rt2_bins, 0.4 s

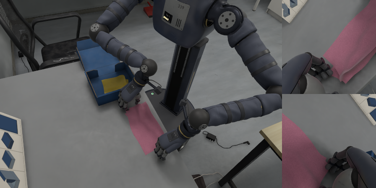R 427 55 820, -16 -4 -99, 96 -23 -14, 36, tips 15 21 125, 21 72 125, 4 72 125, -13 73 122, -28 75 109. L 478 317 821, -7 12 -99, -83 54 12, 36, tips 15 -21 125, 21 -72 125, 4 -72 125, -13 -73 121, -28 -74 109. Base. Camera 861 469 1633, -49 -41 -77, -69 72 6

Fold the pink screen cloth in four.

0 127 127 125 128 128 128 158 128 128 128 128 128 128 128 128 128 128 128 128 128 128 128 128 128 127 128 128 128 158 128 128 128 128 128 128 128 128 128 128 128 128 128 128 128 128 128 128
